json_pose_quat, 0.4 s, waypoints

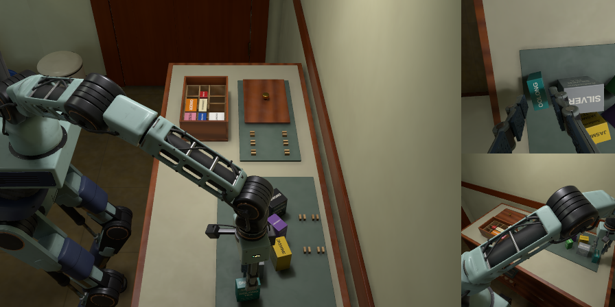R 584 -341 110, 0 0 -100, -19 98 0, 39. Base. Camera 528 -906 1077, 1 71 -71, 100 -1 1
{"arm": {"position": [0.584, -0.341, 0.110], "rotation": [0.000, -0.094, 0.996, -0.001], "gripper": 0.039}, "base": [0.000, 0.000, 0.000]}

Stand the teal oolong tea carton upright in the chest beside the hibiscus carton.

{"arm": {"position": [0.584, -0.341, 0.082], "rotation": [0.000, -0.080, 0.997, -0.002]}}
